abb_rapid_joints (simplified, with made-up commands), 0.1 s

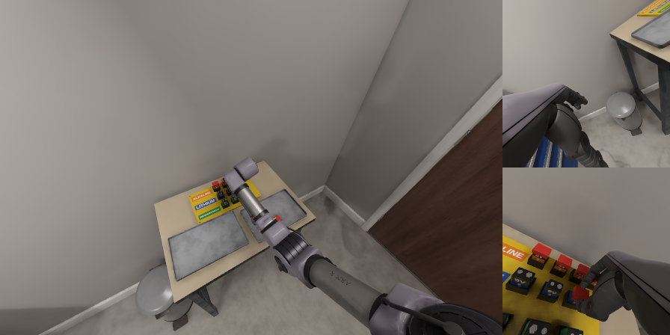R joints 40 7 66 -8 -71 23, 683 -381 63, 2 -1 -100, 90 -43 2, 9, tips 15 29 124, 22 62 126, 5 45 63, -12 43 56, -28 40 51. L joints -5 12 133 8 -90 8, 415 301 58, 0 0 -100, -100 0 0, 96, tips 15 12 123, 26 -105 124, 5 -106 125, -16 -106 122, -40 -102 103. Torso joints 455. Base. Head -41 45. Camera 221 -54 722, 53 -47 -70, -66 -75 0
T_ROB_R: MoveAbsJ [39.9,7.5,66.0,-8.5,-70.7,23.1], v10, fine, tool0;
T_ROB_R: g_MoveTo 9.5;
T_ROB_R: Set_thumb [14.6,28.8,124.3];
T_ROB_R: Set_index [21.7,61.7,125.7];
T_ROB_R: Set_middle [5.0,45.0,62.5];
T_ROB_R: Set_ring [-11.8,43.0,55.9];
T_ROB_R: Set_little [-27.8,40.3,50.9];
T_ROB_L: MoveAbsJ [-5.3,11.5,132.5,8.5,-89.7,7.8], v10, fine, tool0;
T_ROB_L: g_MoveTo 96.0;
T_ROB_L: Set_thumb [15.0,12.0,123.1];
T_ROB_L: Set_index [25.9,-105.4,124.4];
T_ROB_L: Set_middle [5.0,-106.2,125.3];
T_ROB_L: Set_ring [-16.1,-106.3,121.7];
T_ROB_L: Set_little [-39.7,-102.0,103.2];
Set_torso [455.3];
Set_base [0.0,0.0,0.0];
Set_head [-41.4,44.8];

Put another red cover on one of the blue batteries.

T_ROB_R: MoveAbsJ [39.9,7.5,65.8,-8.5,-70.6,23.1], v20, fine, tool0;
T_ROB_R: g_MoveTo 10.8;
T_ROB_R: Set_thumb [14.6,27.8,124.3];
T_ROB_R: Set_index [21.8,62.9,125.7];
T_ROB_R: Set_ring [-11.7,43.1,55.9];
T_ROB_R: Set_little [-27.6,40.4,50.9];
Set_base [-0.1,-0.1,0.0];
